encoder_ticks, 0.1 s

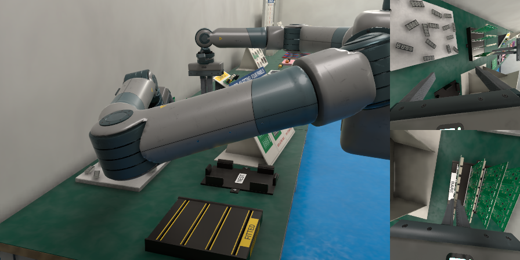R joints 87 47 -87 74 -91 93 -73, 690 -414 127, -6 -1 -100, 98 16 -6, 8. L joints 70 36 -75 104 -91 54 -110, 620 -4 134, 11 -70 -71, 11 -70 71, 128. Torso joints 669. Base. Camera 27 980 516, 44 -85 -30, -89 -46 1
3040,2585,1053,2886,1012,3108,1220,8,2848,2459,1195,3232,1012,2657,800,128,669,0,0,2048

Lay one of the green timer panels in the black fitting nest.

3041,2584,1054,2884,1013,3110,1218,0,2848,2459,1195,3232,1012,2657,800,128,669,0,0,2048
